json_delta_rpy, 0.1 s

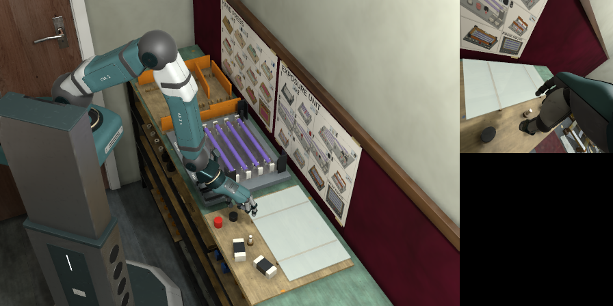R 82 -501 952, 15 -11 -98, -20 -98 8, 44, tips 15 7 124, 15 87 126, 7 44 74. Base. Camera -989 -807 2225, 70 22 -68, 31 -95 0

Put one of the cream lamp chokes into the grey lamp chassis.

{"arm": {"position": {"x": -17.2, "y": -17.0, "z": 0.3}, "rotation": {"roll": -0.3, "pitch": -0.8, "yaw": -2.4}, "grip": 0.50}}
